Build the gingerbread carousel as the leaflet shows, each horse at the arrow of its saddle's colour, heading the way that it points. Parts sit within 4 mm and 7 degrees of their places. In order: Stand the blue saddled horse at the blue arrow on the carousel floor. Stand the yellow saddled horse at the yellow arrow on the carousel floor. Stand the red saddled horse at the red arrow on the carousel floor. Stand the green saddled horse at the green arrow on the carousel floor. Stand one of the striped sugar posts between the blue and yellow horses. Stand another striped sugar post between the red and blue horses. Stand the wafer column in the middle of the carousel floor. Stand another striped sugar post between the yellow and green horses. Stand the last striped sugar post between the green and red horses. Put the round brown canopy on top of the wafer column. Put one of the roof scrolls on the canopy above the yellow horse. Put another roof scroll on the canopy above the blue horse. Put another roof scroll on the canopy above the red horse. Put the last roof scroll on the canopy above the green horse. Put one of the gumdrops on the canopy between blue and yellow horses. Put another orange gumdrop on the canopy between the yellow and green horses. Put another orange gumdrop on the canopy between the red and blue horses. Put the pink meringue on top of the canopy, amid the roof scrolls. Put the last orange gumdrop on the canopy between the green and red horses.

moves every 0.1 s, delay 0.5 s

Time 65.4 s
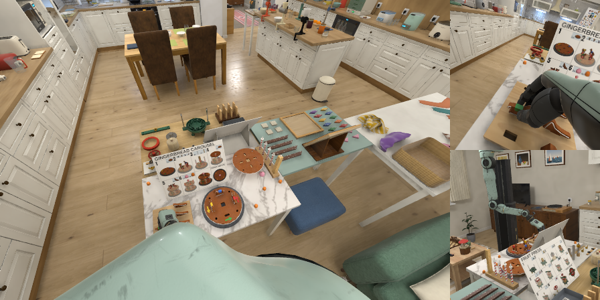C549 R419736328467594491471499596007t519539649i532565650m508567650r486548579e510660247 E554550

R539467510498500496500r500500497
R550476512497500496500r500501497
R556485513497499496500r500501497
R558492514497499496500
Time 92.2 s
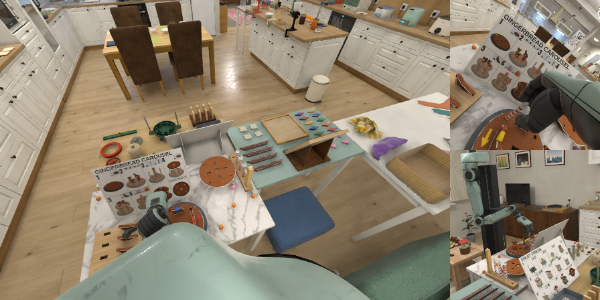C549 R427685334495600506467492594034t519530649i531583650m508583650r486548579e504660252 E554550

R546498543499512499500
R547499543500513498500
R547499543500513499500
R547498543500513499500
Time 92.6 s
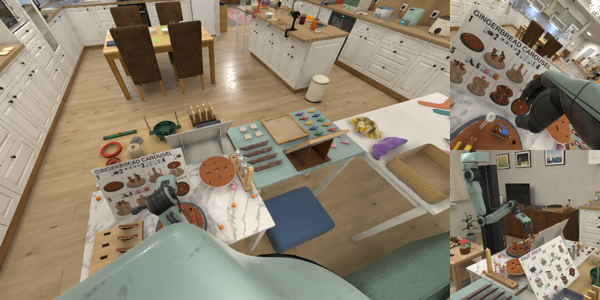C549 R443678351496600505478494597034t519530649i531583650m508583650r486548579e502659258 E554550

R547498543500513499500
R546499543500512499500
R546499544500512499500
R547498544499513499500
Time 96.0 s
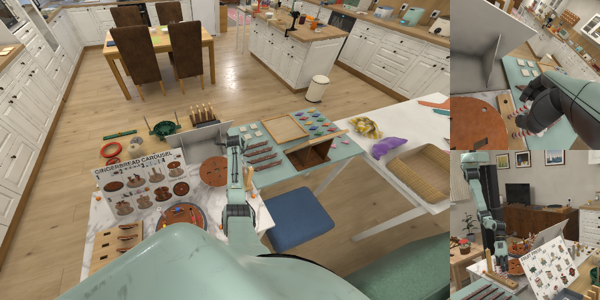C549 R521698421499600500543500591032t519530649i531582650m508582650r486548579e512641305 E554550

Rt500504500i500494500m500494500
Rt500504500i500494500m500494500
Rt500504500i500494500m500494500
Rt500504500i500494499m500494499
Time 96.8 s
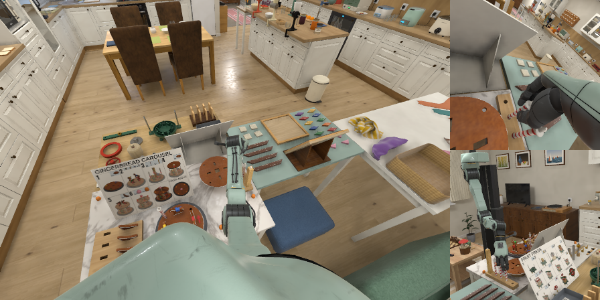C549 R521698421499600500543500591007t520541649i531566650m508567650r486548579e512641305 E554550

R501490500
R500479499m500495498r500500497
R497471496t500506499i499497499m500496499r500500497
R493466491499500501500t500505499r500500497
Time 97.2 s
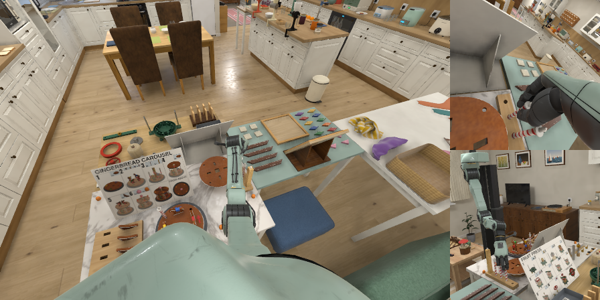C549 R521698421499600500543500591003t520542649i531563650m508565650r486548579e512641305 E554550

R484465479498501503500t500506498r500501497
R474468467498501504500t500508498i499496499m500495498r500501497
R467478458498501504500r500501497
R463487453497501504500i499495499r500501497
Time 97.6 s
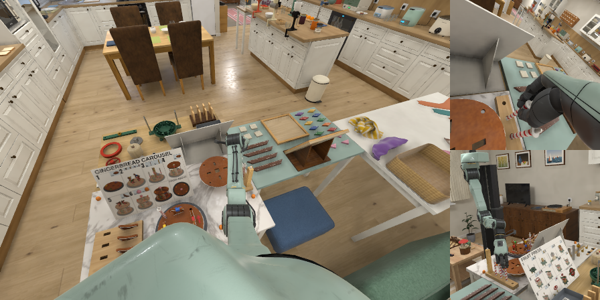C549 R521691421499600501543500591000t520544648i531563649m508565649r486549575e512641305 E554550

R461494451497501504500t500509497
R461498451497501504500
R461501451496502505500r500502499
R461501451496502505500
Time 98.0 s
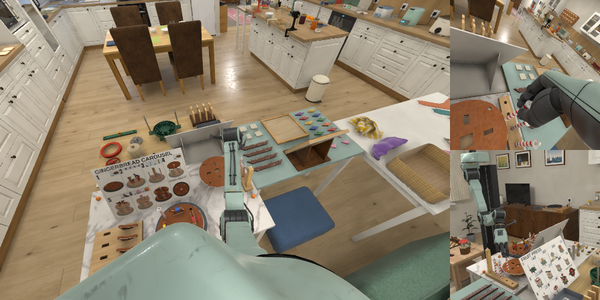C549 R512677410495600500544502590000t520544648i531563650m508564650r486549571e509646297 E554550

R461502451496501504500
R461503451496501504500
R462506451496501504500
R462510452496501504500
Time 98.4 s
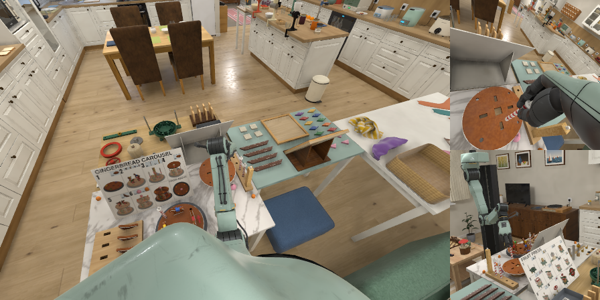C549 R495674388489599498545507589000t520544648i531562650m508564650r486550568e504653282 E554550

R466518457497501504500
R472525464497501503500
R482526477
R492523490498500502500
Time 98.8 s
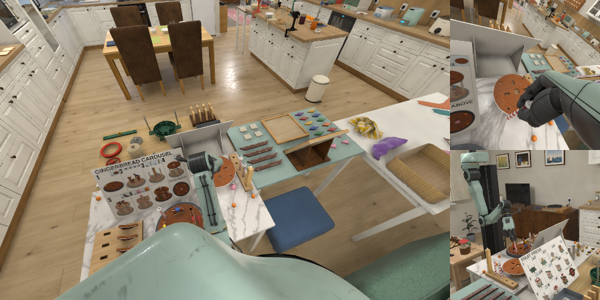C549 R477675367483598494547513587000t520544648i531562650m508564650r486552567e502657269 E554550

R498515498
hold
hold
hold
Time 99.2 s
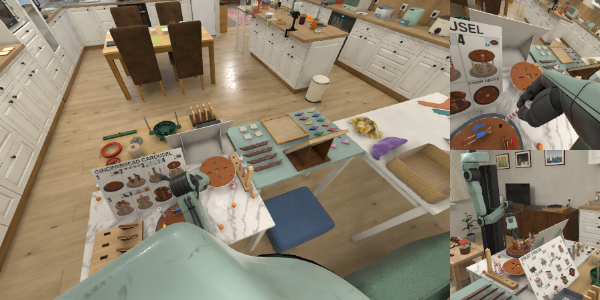C549 R463684349479597491548518586000t520544648i531562650m508564650r486552567e504659258 E554550

hold
hold
hold
R501505499501501499500
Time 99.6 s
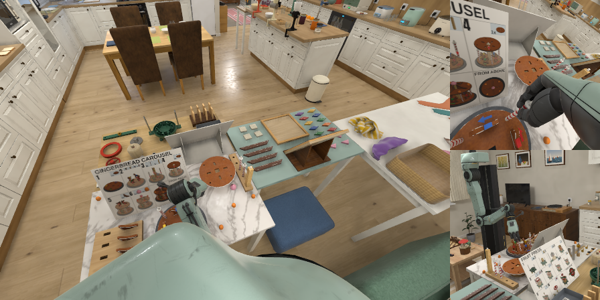C549 R462689348478597490547520586000t520544648i531562650m508564650r486552567e505660257 E554550

R501509499502501499500
R501507500
R500504500501500500500
R500503500
R500502500
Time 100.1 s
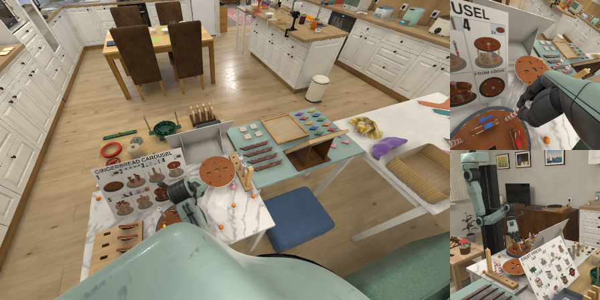C549 R462689348478597490548520586000t520544648i531562650m508564650r486552567e505660256 E554550

R502502500
hold
R500500500501500498500
R498500499502500496500t501509497m499494497
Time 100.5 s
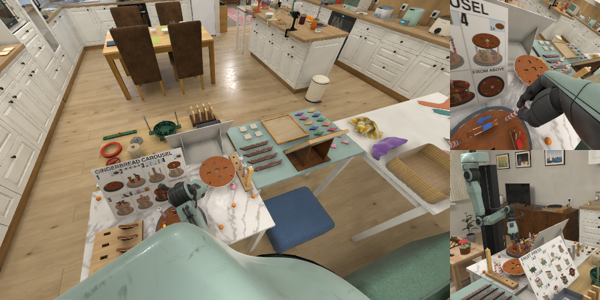C549 R462692348478597492548517586000t520544648i531562650m508564650r486552567e506660255 E554550

R493500497503500493500
R489500495504500490500
R488501495505500490500t501507498m500495498
R488501495505500491500t501508498
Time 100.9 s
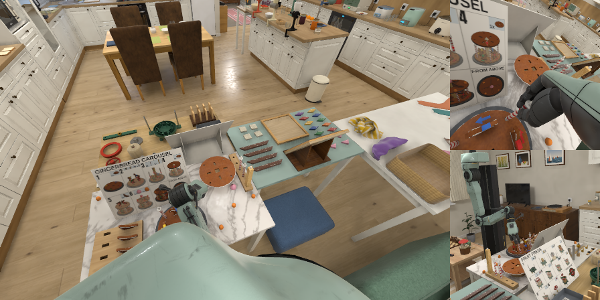C549 R463693348479597493548517586000t520544648i531562650m508564650r486552567e506660254 E554550

R491503495503500493500t501507498m500496498
R494506497501500495500t501506498i499497498
R497507499m500497498
R499506499i499497499r500499500
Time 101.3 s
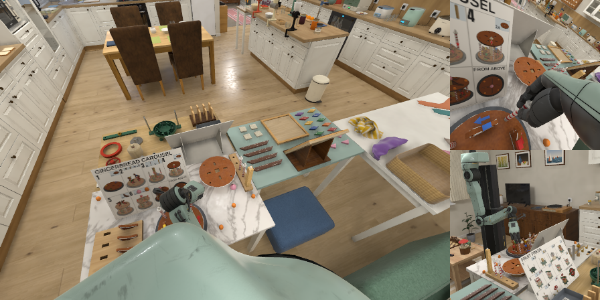C549 R460693347491600498550506586000t520544648i531562650m508564650r486552567e504660255 E554550

hold
hold
Rm500496498
R500501500t501508498i498496498
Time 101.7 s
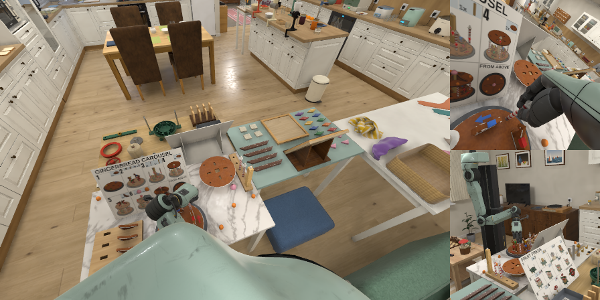C549 R457695346501600502550498586000t520544648i531562650m508564650r486552567e502659256 E554550

Rt501509498m500495498
hold
Rt500506498i499496499m500496499
Rt500502499i500498499m500499499
